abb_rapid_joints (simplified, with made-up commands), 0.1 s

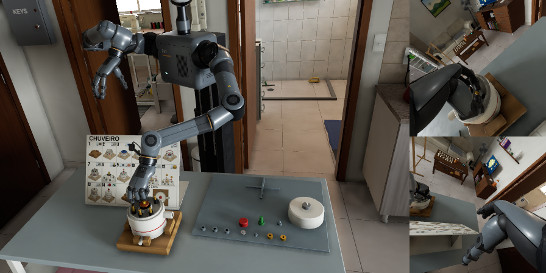R joints 93 48 -59 104 -111 94 -108, 505 24 1291, 0 0 -100, 100 0 0, 96, tips 17 -13 122, 29 106 123, 6 107 125, -18 107 121. L joints 33 53 -45 88 31 -60 66, 666 319 981, 0 -6 -100, -93 -36 2, 4, tips 17 -30 108, 25 -57 109, 6 -44 65, -13 -41 59. Torso joints 804. Camera 1138 1142 1717, -63 -61 -48, -66 74 -8
T_ROB_R: MoveAbsJ [92.6,47.6,-58.9,103.5,-111.3,94.2,-107.7], v10, fine, tool0;
T_ROB_R: g_MoveTo 96.0;
T_ROB_R: Set_thumb [16.9,-12.6,122.0];
T_ROB_R: Set_index [29.1,106.0,123.5];
T_ROB_R: Set_middle [5.6,106.9,124.6];
T_ROB_R: Set_ring [-18.0,106.8,121.1];
T_ROB_L: MoveAbsJ [33.1,53.1,-45.2,88.2,30.6,-60.2,65.7], v10, fine, tool0;
T_ROB_L: g_MoveTo 4.1;
T_ROB_L: Set_thumb [17.1,-29.8,107.8];
T_ROB_L: Set_index [24.8,-56.8,109.2];
T_ROB_L: Set_middle [5.6,-44.0,65.3];
T_ROB_L: Set_ring [-13.4,-41.4,58.6];
Set_torso [804.5];

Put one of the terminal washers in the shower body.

T_ROB_L: g_MoveTo 5.7;
T_ROB_L: Set_thumb [17.1,-28.3,107.8];
T_ROB_L: Set_index [24.8,-58.4,109.3];
T_ROB_L: Set_middle [5.6,-44.0,65.2];
T_ROB_L: Set_ring [-13.3,-41.5,58.6];
